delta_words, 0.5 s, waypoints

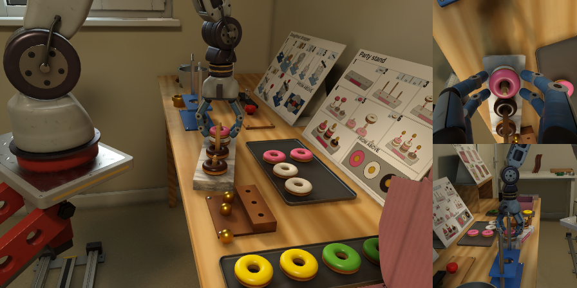R 17 335 841, 1 100 1, 100 -1 -8, 55, tips 18 -36 146, 18 35 146, -18 35 146, -18 -35 146. Base. Camera 402, 1 41 91, 100 -2 0

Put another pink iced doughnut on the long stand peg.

R right 38 up 48 near 16 ccw 2 open 2t500499500i500501500m500501500r500498500 B500500500
